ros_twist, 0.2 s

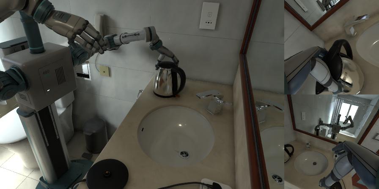R 474 -88 465, 5 45 -89, 98 17 14, 93, tips 15 -10 122, 21 103 119, 4 105 123, -13 105 119, -28 101 98. L 499 477 167, -1 -1 -100, -84 -55 1, 93, tips 15 9 122, 21 -108 116, 4 -110 120, -13 -107 118, -28 -102 98. Camera 944 -549 683, -43 73 -53, 86 51 0

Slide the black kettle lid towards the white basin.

right_twist: {linear: {x: 0.000, y: 0.000, z: 0.000}, angular: {x: 0.00, y: 0.00, z: 0.00}}
right_gripper: {position: 0.093}
right_thumb: {thumb_x: 0.000, thumb_y: 0.000, thumb_z: 0.000}
right_index: {index_x: 0.000, index_y: 0.000, index_z: 0.000}
right_middle: {middle_x: 0.000, middle_y: 0.000, middle_z: 0.000}
right_ring: {ring_x: 0.000, ring_y: 0.000, ring_z: 0.000}
right_little: {little_x: 0.000, little_y: 0.000, little_z: 0.000}
left_twist: {linear: {x: 0.001, y: -0.015, z: 0.001}, angular: {x: -0.02, y: -0.02, z: -0.69}}
left_gripper: {position: 0.088}
left_thumb: {thumb_x: 0.000, thumb_y: 0.000, thumb_z: 0.000}
left_index: {index_x: 0.000, index_y: 0.000, index_z: 0.000}
left_middle: {middle_x: 0.000, middle_y: 0.000, middle_z: 0.000}
left_ring: {ring_x: 0.000, ring_y: 0.000, ring_z: 0.000}
left_little: {little_x: 0.000, little_y: 0.000, little_z: 0.000}
